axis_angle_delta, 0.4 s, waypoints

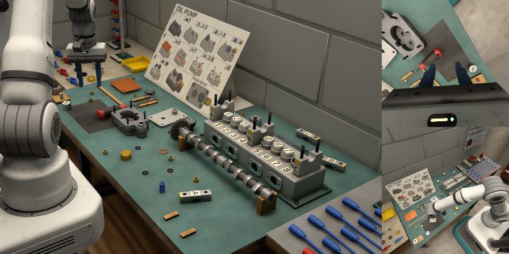R 366 421 124, 1 -2 -100, -85 52 -1, 44. Base. Camera -135 -857 709, 50 72 -48, 83 -56 1

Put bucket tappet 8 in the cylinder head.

position: -4.1 9.2 -2.8; rotation: 0.16 0.05 -0.99 5.1
base: 0.0 0.0 0.0
